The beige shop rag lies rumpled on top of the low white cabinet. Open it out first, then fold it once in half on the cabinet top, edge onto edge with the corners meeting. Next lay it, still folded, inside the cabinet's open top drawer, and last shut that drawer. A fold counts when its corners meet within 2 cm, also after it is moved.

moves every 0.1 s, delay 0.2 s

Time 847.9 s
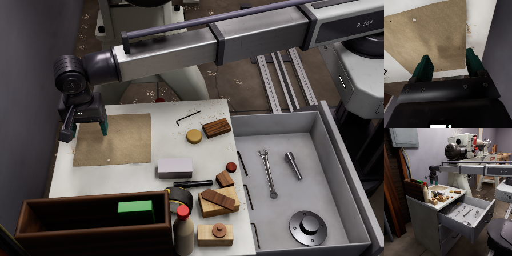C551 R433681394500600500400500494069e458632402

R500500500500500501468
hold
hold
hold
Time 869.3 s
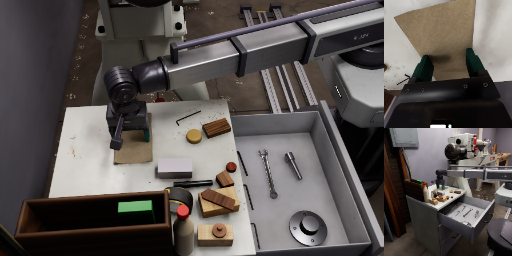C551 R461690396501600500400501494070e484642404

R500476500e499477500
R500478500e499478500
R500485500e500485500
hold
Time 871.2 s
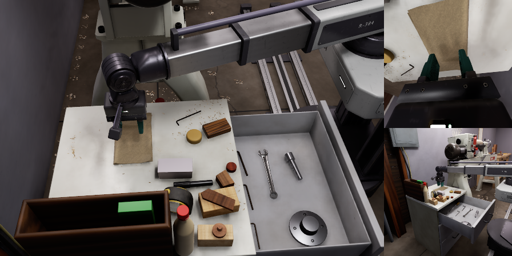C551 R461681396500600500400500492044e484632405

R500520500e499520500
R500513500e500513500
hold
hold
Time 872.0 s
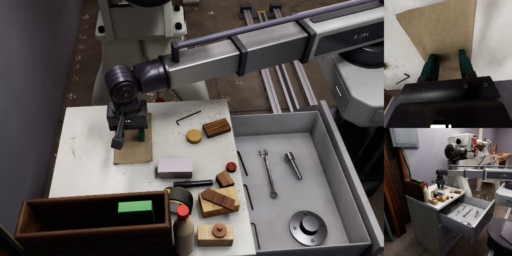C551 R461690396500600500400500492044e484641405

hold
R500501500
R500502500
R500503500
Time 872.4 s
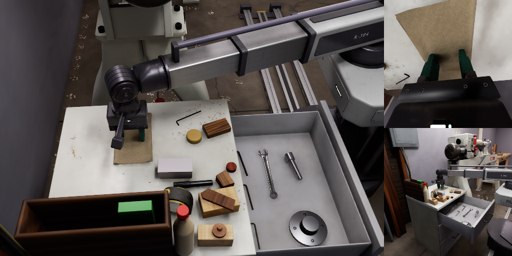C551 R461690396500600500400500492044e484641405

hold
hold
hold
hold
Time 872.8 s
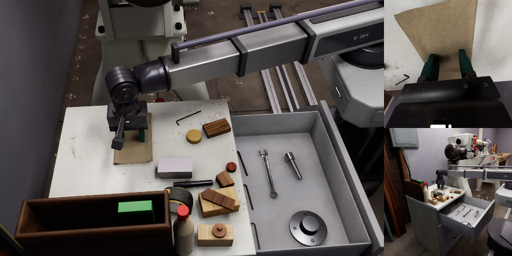C551 R461690396500600500400500492044e484642405

hold
hold
R500500500500500500490
R500500500500500500490
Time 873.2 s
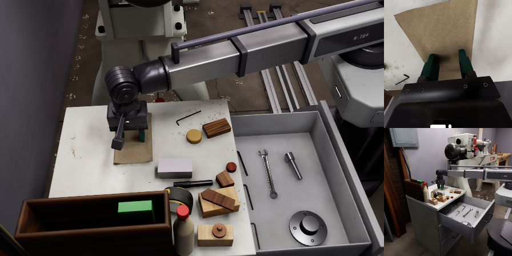C551 R461690396500600500400500492044e484642405

R500500500500500500490
hold
hold
R500500500500500500490
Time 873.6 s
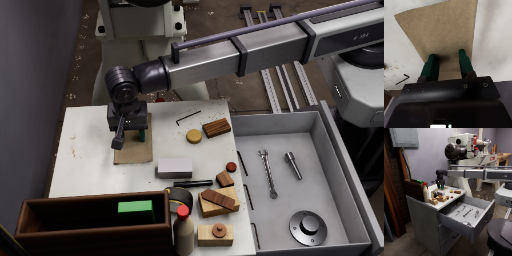C551 R461690396500600500400500492044e484642405

R500500500500500500490
R500500500500500500490
R500500500500500500490
R500500500500500500490
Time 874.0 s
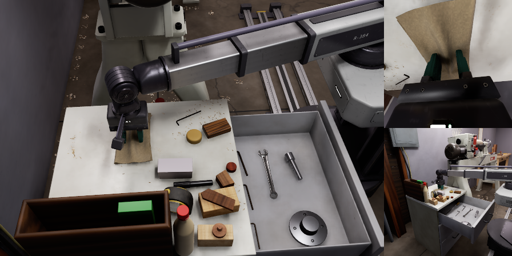C551 R461690396500600500400500492034e484642405

R500500500500500500490
R500500500500500500490
R500500500500500500493
hold
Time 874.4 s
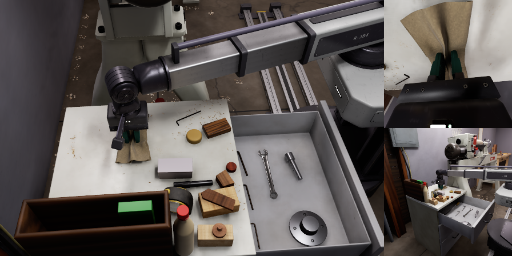C551 R461690396500600500400500492015e484642405

R500501500500500500497
hold
R500500500500500500504
hold
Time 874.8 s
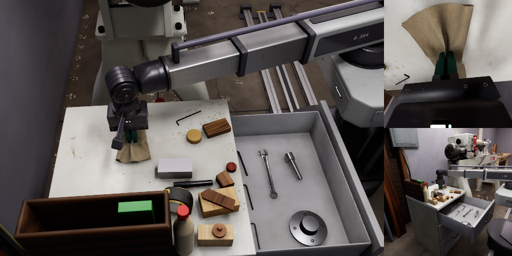C551 R461690396500600500400500492003e484642405

hold
hold
hold
hold
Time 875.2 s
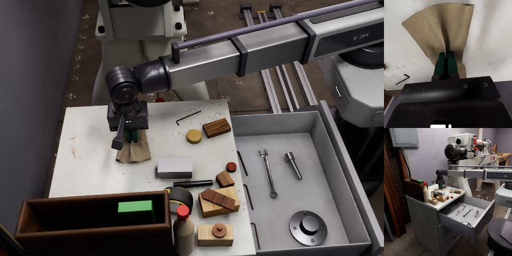C551 R461690396500600500400500492005e485642405

hold
hold
hold
R500500500500500500497
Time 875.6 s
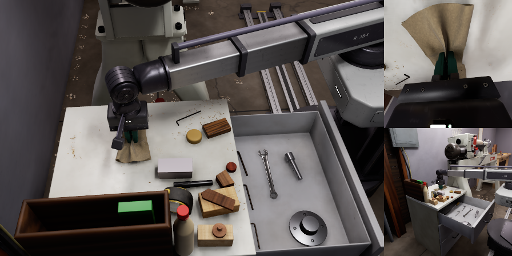C551 R461690396500600500400500492005e484642405

hold
hold
hold
R500500500500500500504
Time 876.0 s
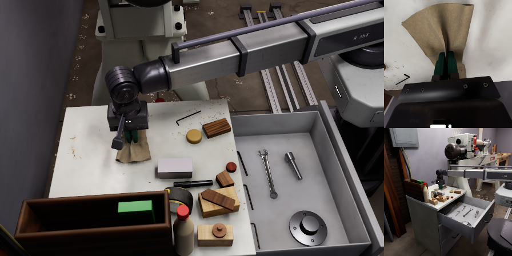C551 R461690396500600500400500492005e485642405

hold
hold
hold
R500500500500500500497
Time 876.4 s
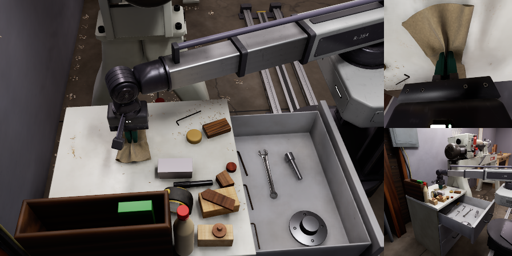C551 R461690396500600500400500492005e485642405

hold
hold
R500500500500500500510
R500500500500500500504
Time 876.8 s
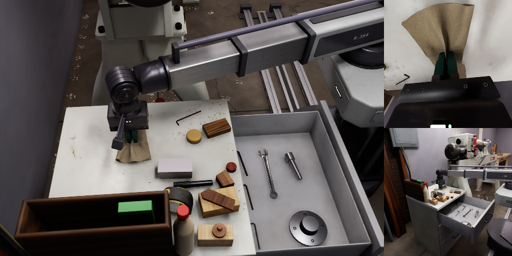C551 R461690396500600500400500492004e485642405

hold
hold
hold
hold
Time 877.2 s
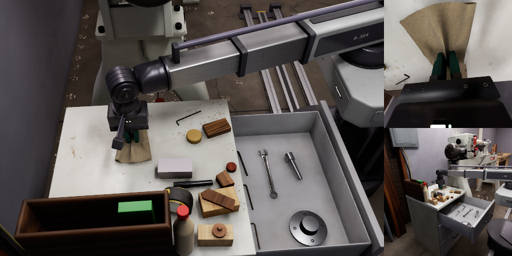C551 R461690396500600500400500492014e485642405

hold
hold
hold
hold
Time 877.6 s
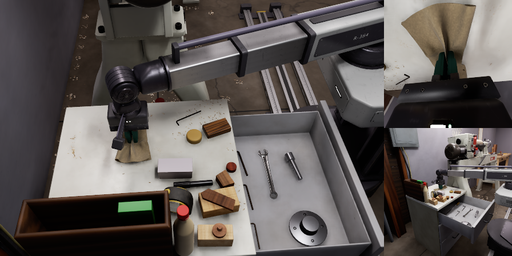C551 R461690396500600500400500492005e485642405

hold
hold
hold
hold
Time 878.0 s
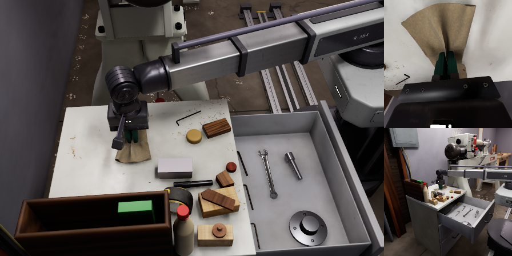C551 R461690396500600500400500492005e485642405

hold
hold
hold
hold
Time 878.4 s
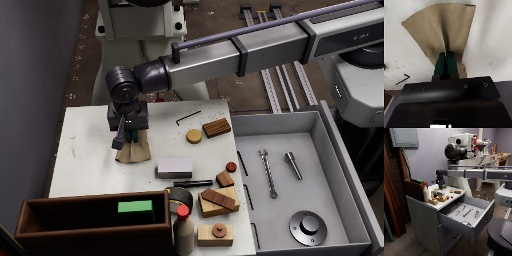C551 R461690396500600500400500492005e485642405

hold
hold
hold
hold
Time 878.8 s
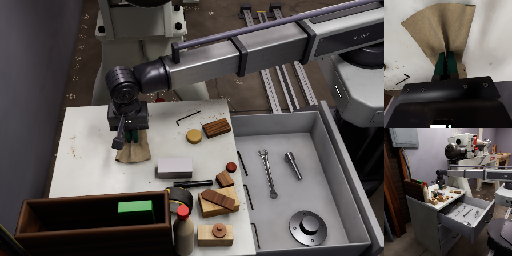C551 R461690396500600500400500492005e485642405

hold
R499500500500500500495
hold
R500500500
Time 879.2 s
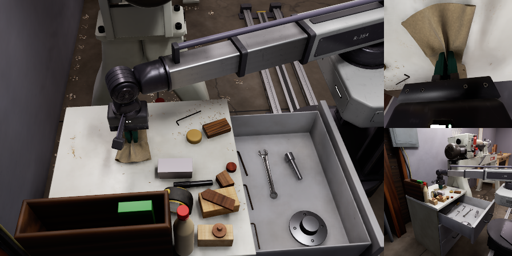C551 R461690396500600500400500492005e485642405

hold
hold
hold
hold
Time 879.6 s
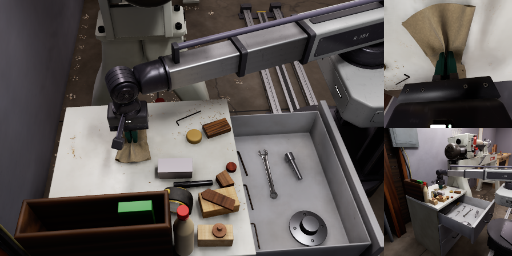C551 R461690396500600500400500492003e485642405

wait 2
R500499500
R500493500e500493500
R500485500e500485500
R500476500e500479500
R500470500e500476500
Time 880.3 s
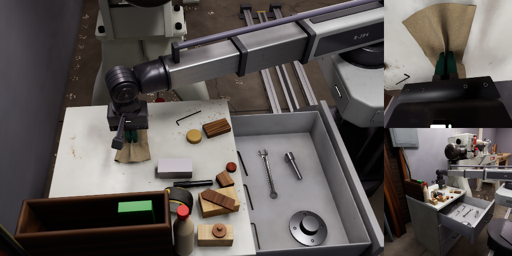C551 R461690396500600500400500492003e485641405

R500469500e500475500
R500468500e500475500
R500470500e500476500
R500470500e500476500
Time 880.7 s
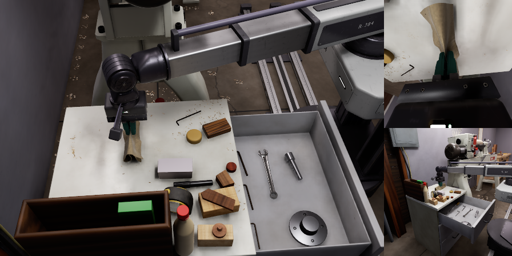C551 R461680396500600500400500492003e485631405

R500471500e500476500
R500476500e500476500
R500485500e500485500
hold
